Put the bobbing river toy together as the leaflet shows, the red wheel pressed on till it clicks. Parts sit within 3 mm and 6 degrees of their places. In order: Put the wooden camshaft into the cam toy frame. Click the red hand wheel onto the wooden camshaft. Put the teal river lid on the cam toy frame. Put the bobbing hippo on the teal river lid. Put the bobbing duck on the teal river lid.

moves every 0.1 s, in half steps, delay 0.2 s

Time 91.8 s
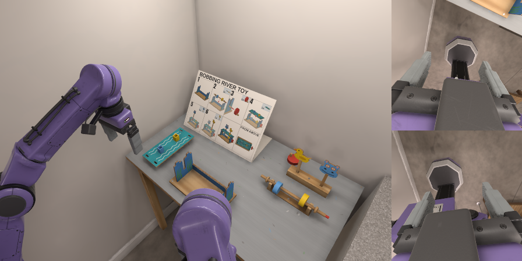C544 R498640291500600500583500445094e511626218 L440630373500600500583500445094e385618327

hold
B503500501
B511500504
B523500508
B535500513
B545501517
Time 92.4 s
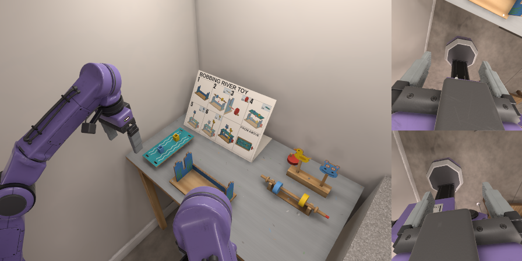C544 R499639292500600500584500445094e512626220 L440630375500600501584500445094e386618328

B554501521
B561501522
L498500502 B567501523
B570502526
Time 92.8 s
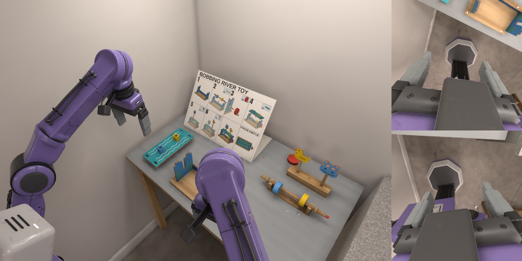C544 R507640314500600500586500449094e522626239 L445630394500600500586500449094e391618342

B571502527
R498500504 B570502525
B567501523
B562501522
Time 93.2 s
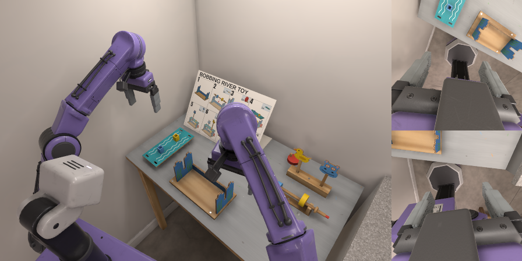C544 R517640346500600500590500456094e537626272 L449630421500600500590500456094e399618364

B555501520
B546501517
R498498496 L498498496 B535501512
B524500508
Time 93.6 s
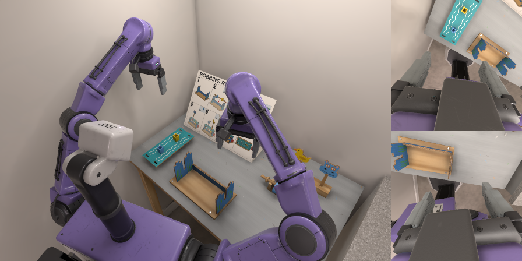C544 R523640374500600500592500461094e548625302 L451630444500600500592500461094e405618386

B512500504
hold
hold
hold
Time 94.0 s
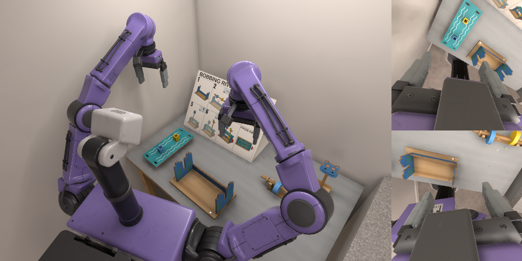C544 R525640384500600500593500463094e553625315 L452631453500600500593500463094e407618395

hold
L502502504
hold
hold
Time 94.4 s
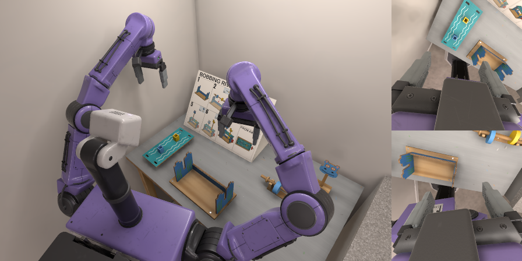C544 R525640383500600500593500463094e553625315 L451630452500600500593500463094e407618395

hold
hold
hold
R500498500 L500498500
R500490500e500492500 L500490500e500492500
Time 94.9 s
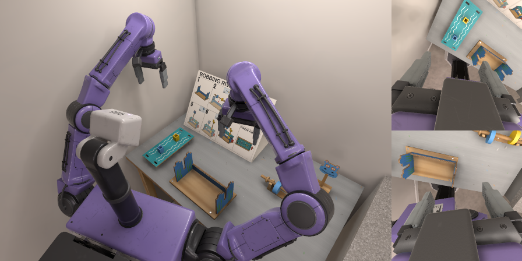C544 R525640383500600500593500463094e553625315 L451630452500600500593500463094e407618395

R500478500e500478500 L500478500e500478500
R500462500e500462500 L500462500e498460500
R500448500e498448500 L500446500e502450502
R498432498e492436499 L500432500e510448505
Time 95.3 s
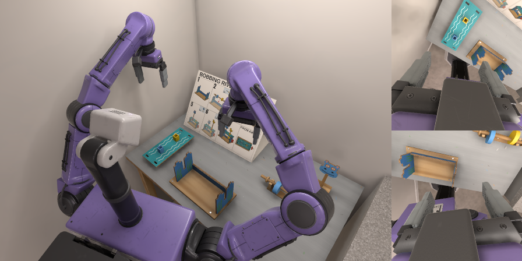C544 R525639383500600500593500463094e552624315 L451629452500600500593500463094e407618395

R498430498e492434499 L500428500e512448507
R500432500e494436500 L500432500e508446505
R500438500e498438500 L500438500e504442502
R500440500e500440500 L500440500e502440500
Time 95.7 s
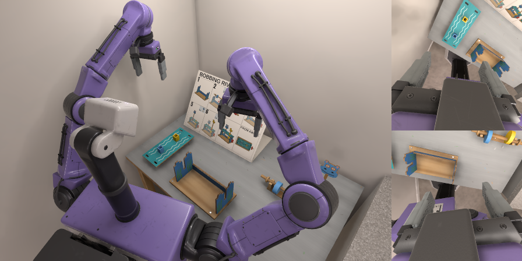C544 R525630383500600500593500463094e552616315 L451620452500600500593500463094e408610396

R500438500e498438500 L500438500e504442500
R500438500e498440500 L500438500e502442500
R500440500e500440500 L500440500e502442500
R500440500e500442500 L500440500e500442500
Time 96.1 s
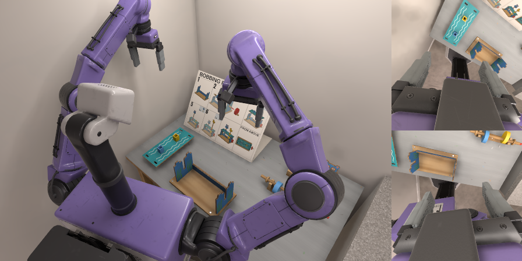C544 R525620383500600500593500463094e551606315 L451610452500600500593500463094e409601396

R500442500e502442500 L500442500e498440500
R500442500e502442500 L500442500e498440500
R500444500e502442500 L498442500e498440500
R500448500e506446500 L500448500e492436495
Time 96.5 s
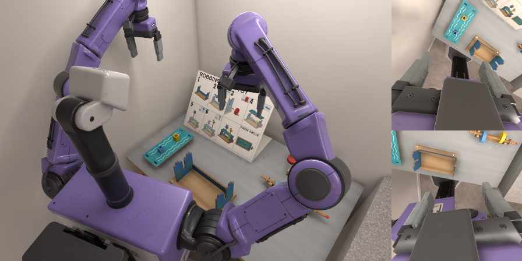C544 R525611383500600500593500463094e551597315 L451601452500600500593500463094e409592396

R500460500e510456501 L500458500e488438493
R500474500 L500474500
hold
R500496500
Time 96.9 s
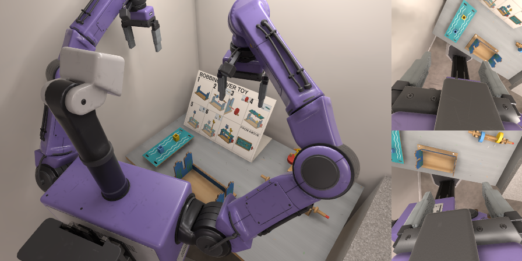C544 R525602383500600500593500463094e552588315 L451593452500600500593500463094e408583396

hold
hold
hold
R508516499500494500460 L498518498500494500460
R518538497500488502460 L494542496500488500460
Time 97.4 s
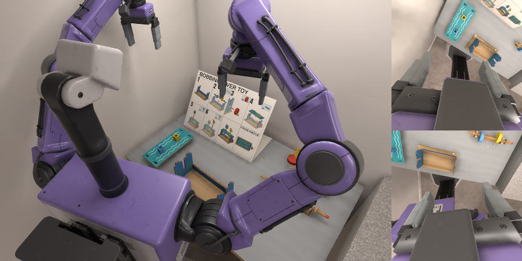C544 R525601383500600500593500463094e553587315 L451592452500600500593500463094e407580395

R536568497500478504460 L492576493500478500464
R550592496500470504500e570582497 L491604491500470500500
R563614494500462504500e577602495 L487626489502464500500
R569626493498458504500e575612489 L485640487502460500500
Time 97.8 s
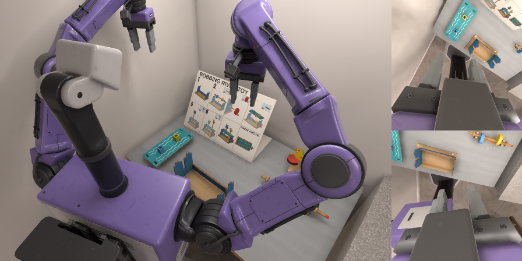C544 R527606383499600500595501468040e556590315 L451596451500600500595500468050e403577392

R571634493498456506500e565616483 L483648487502458498500
R571634491498454506500e554614476 L483652487500456498500
R571636491500454506500 L481654487500456498500
R571636491500454504500 L483652487500456500500e495496490
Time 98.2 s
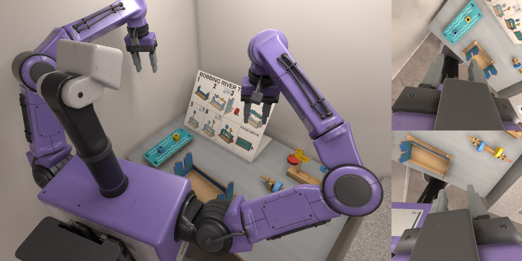C544 R537624382497600499599503489040e568607314 L449617450499600500599501488050e396573386

R573636491500454504500 L483652487500456500500
R573636491498454504500 L483652485500456500500
R573636491498454504500 L483654485500456500500
R573636491498454504500 L481652485500456500500
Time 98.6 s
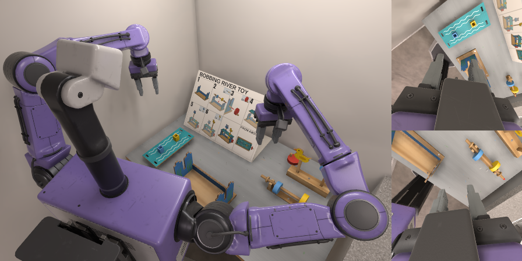C544 R548645381494600497599506513040e574623308 L446641448500600500599500511050e395572383

R573636491500454504500 L481652487502456500500
R573636491500454504500 L483650487502456498500
R573638491500454504500 L483646487502458498500
R573636491500454504500 L485636487500460500500
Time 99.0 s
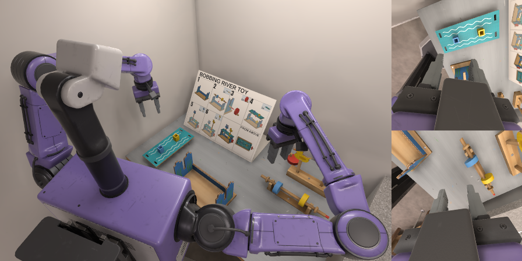C544 R559666380492600494593509537040e575633302 L444664445499600499594501534050e399573385

R571632493500456504500 L487614489500466500500
R567622493500458504500 L489590491500474500500
R557602494500464504500 L492556493
R544580495502472502500 L496530496502492500500
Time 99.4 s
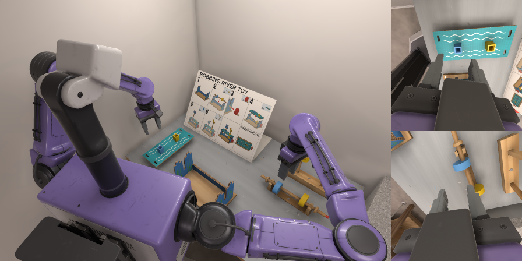C544 R570687378491599492581512558040e575638299 L441686444500600500584501554050e407577390

R528550498502482502500
R514526499
hold
hold
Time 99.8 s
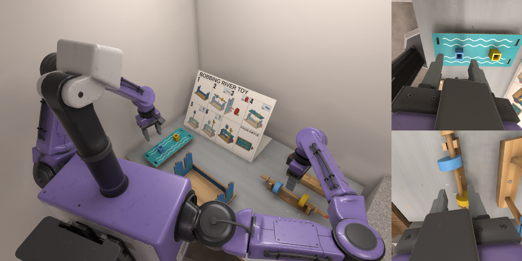C544 R578701377490599490570514570040e575639300 L441693443500600500580500560050e410579392

hold
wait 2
R498518498
R496540496
R495564492
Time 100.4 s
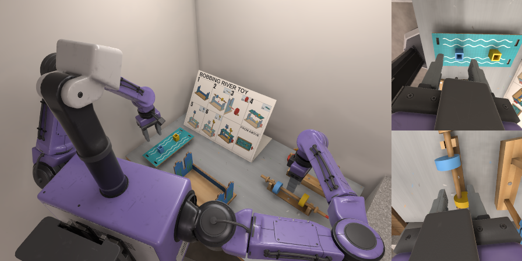C544 R579703377490599490568514572040e575639300 L441693443500600500580500560050e410579392

R493576491
R493570491
R494554494
R496532496
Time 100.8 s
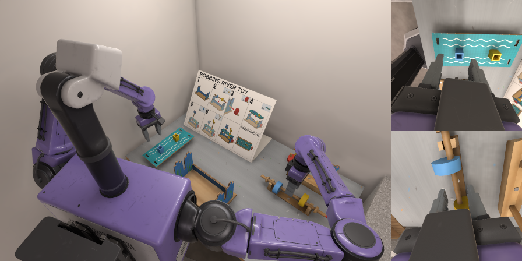C544 R578710377490599490568514572040e575640300 L441693443500600500580500560050e410579392

R498516498500500498500
hold
R500502500500500498460
R500500500
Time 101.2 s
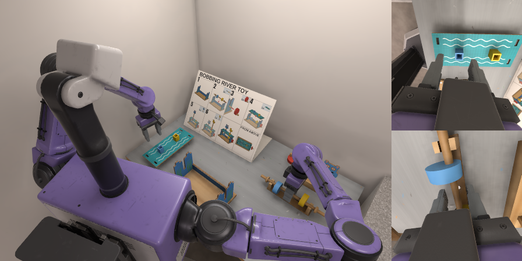C544 R578717376490599490568514572040e575641300 L441693443500600500580500560050e410579392

R500500500500500500500
hold
hold
hold
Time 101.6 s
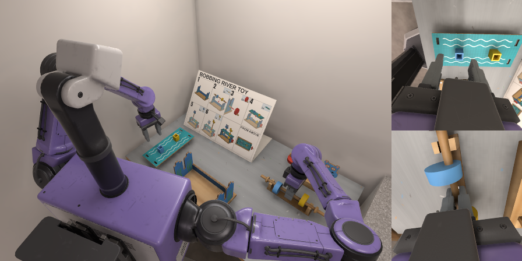C544 R578718376491599490569513572011e575641300 L441693443500600500580500560050e410579392

R500484500
R498468500
R490442501
R480422503502500498500
R463400507
R447388510502500496500
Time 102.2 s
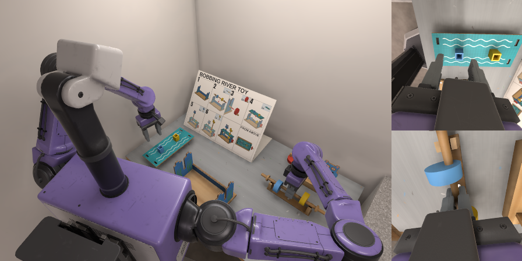C544 R577714376491599490568513572011e575641300 L441693443500600500580500560050e410579392

R429386513504500496500
R415390514504500494500
R399406517504500494500
R386426518504500494500
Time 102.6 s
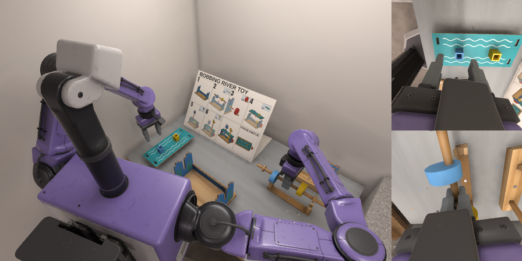C544 R571698377493599492569511572011e574639298 L441693443500600500580500560050e410579392

R372452521506500496500e507482545
R362472524506500496500e508484555
R352488526506500496500
R348496525506500496500
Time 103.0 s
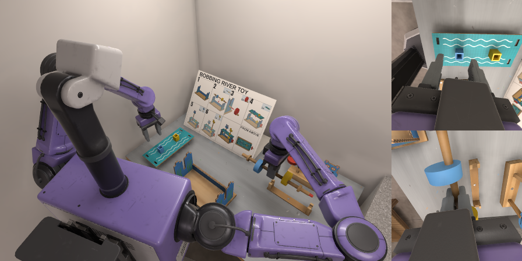C544 R555685380496600495569506572011e575636301 L441693443500600500580500560050e410579392

R346500525506500494500
R346500525506500496500
R346500525506500496500
R348500523508500497500e469458632
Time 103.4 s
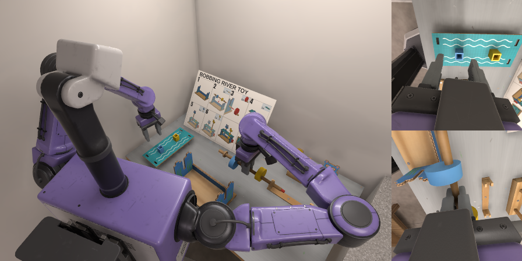C544 R532684384500600498569502572011e576633313 L441693443500600500580500560050e410579392

R356506522506500496500e461462632
R370514521506498496500e453472625
R397528517
R423538513504500500500
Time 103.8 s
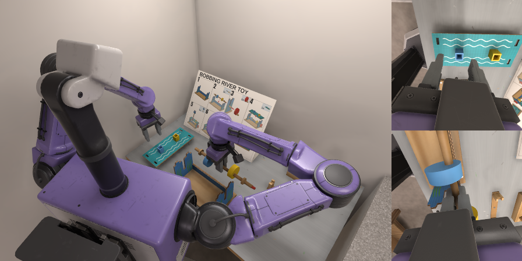C544 R510684388503600502570497572011e572626333 L441693443500600500580500560050e410579392

R453544507504500500500 L500498500
R476542502
R490530499
hold
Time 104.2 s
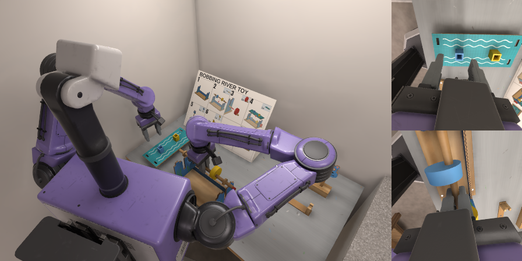C544 R496689390504600504569494572011e566624347 L440693443500600500580500560050e410579392

R498506500
hold
hold
hold
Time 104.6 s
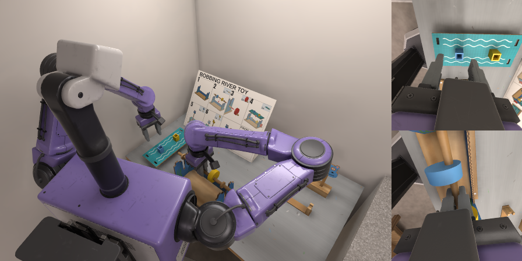C544 R495692390504600504569494572011e566625348 L441693443500600500580500560050e410579392

R500510500
R500522500
R500536500e499524508
R502546500500500498500e497530512
R500554500e499532512
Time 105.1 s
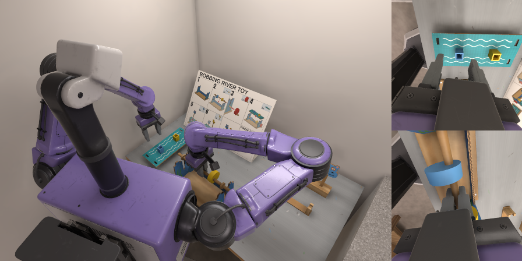C544 R494694390504600504569494572011e566626349 L441693443500600500580500560050e410579392

R500562498e501536510
R500568498500500500500e499540510
R500568498e497542510
R498558498 Le492500505
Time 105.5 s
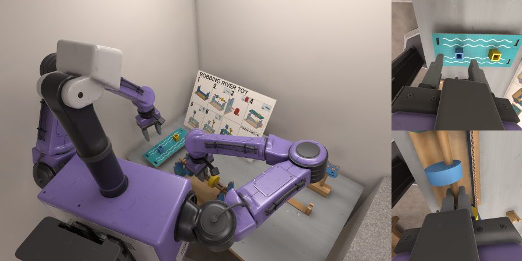C544 R495703390505600504569494572011e565631351 L441693443500600500580500560050e410579392

R498542498
R498524498
hold
hold
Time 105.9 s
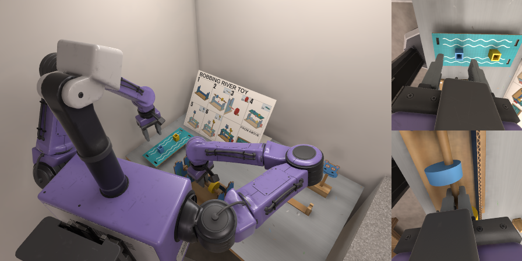C544 R495712390505600504569494572011e565636352 L441693443500600500580500560050e409579392

hold
hold
R498500498500500500519
hold
R500500500
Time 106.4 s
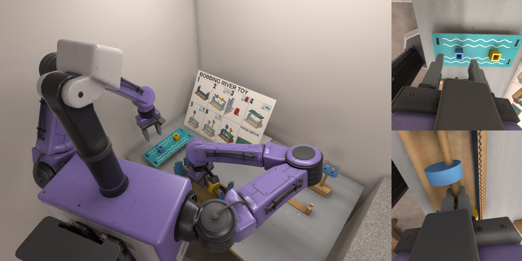C544 R495713390505600504569494572011e565637352 L441693443500600500580500560050e409579393

hold
R502496500
R500480500
R498458498
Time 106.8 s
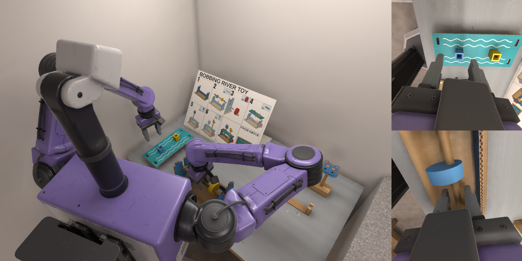C544 R494713390505600504569494572030e565637352 L441693443500600500580500560050e409579393

R498428498e505460488
R498402498e503448484
R506386502e504440476
R516382507e508442468
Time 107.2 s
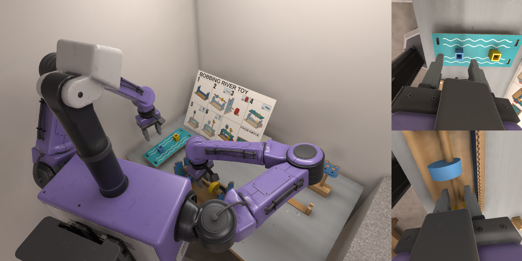C544 R494708390505600504569494572030e565634351 L441693443500600500580500560050e409579393

R537396517500498502500
R560416526500496504536 L500500500
R590444538500494504500
R611468548500494506500
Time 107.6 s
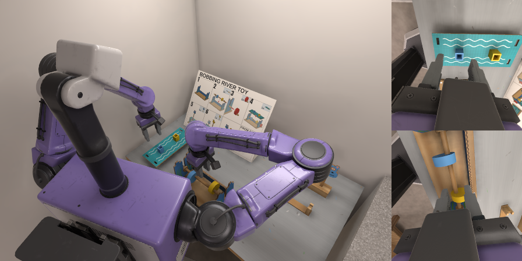C544 R496690391504600505569493572030e566625347 L440693443500600500580500560050e409579392

R626484555502494506500
R634492560502494506500e526534440
R636496560502492504500e519534453
R638496560502492504500
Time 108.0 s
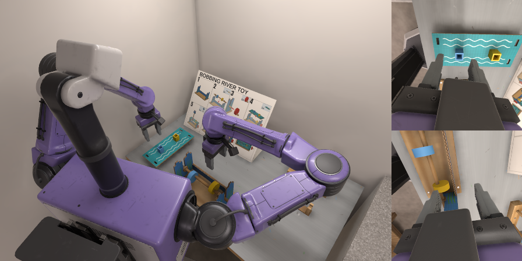C544 R511683397501600505567496574066e571626336 L441693443500600500580500560050e409579393

R638496560502492504500
R638496560504494506500
R638496560504494506500
R638496560504492506500
